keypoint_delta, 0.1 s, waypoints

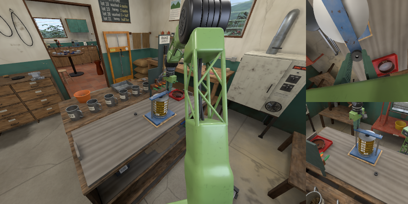R 134 428 846, 0 100 0, -54 0 84, 27. Base. Head -10 33. Camera 681, 0 54 84, 100 0 0

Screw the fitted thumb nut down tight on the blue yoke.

R501500500476499519523499480 B500500500 E498500
